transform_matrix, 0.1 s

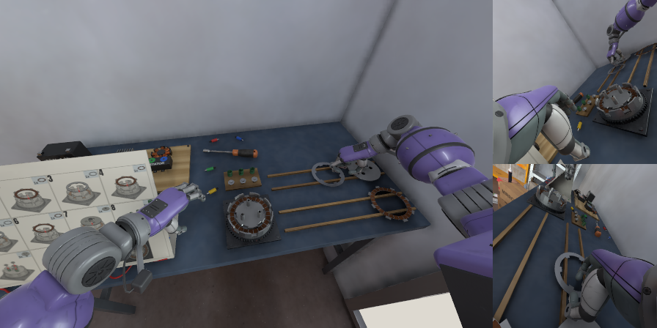R 455 -472 24, -2 -3 -100, 46 89 -4, 14, tips 17 26 106, 18 67 108, 6 44 74, -10 40 66. L 383 59 113, 28 -26 -92, -67 63 -39, 70, tips 15 -4 125, 21 -89 125, 4 -89 125, -12 -90 122. Base. Camera 132 -20 539, 65 -17 -74, -25 -97 0
right matrix: -0.888 0.459 -0.017 0.455 0.459 0.888 -0.032 -0.472 0.000 -0.036 -0.999 0.024; gripper: 0.014; thumb: 0.017 0.026 0.106; index: 0.018 0.067 0.108; middle: 0.006 0.044 0.074; ring: -0.010 0.040 0.066
left matrix: -0.681 -0.675 0.284 0.383 -0.732 0.628 -0.263 0.059 -0.001 -0.387 -0.922 0.113; gripper: 0.070; thumb: 0.015 -0.004 0.125; index: 0.021 -0.089 0.125; middle: 0.004 -0.089 0.125; ring: -0.012 -0.090 0.122
base: 0.000 0.000 0.000

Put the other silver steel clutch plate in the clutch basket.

right matrix: -0.892 0.452 -0.016 0.455 0.452 0.892 -0.032 -0.472 0.000 -0.036 -0.999 0.016; ring: -0.010 0.040 0.065
left matrix: -0.681 -0.675 0.284 0.383 -0.732 0.628 -0.263 0.060 0.000 -0.387 -0.922 0.113; thumb: 0.015 -0.005 0.125; index: 0.021 -0.090 0.125; middle: 0.004 -0.090 0.125
